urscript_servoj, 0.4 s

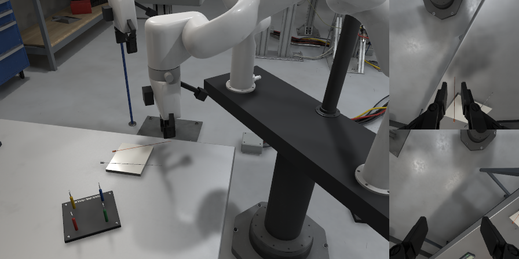R joints 106 -38 -82 103 -37 85 -149, 546 -309 178, 0 0 -100, 0 100 0, 89. L joints 65 35 -43 89 25 67 -175, 564 7 59, 0 0 -100, 22 98 0, 25. Camera 857 659 553, -41 -71 -58, -87 50 0
servoj([1.8523, -0.6592, -1.4247, 1.7913, -0.6542, 1.4840, -2.6086]) # right
rq_move(0) # right
servoj([1.1426, 0.6023, -0.7486, 1.5468, 0.4330, 1.1637, -3.0569]) # left
rq_move(183) # left

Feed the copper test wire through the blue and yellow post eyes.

servoj([1.1139, 0.6139, -0.6950, 1.5919, 0.4277, 1.0941, -3.0561]) # left
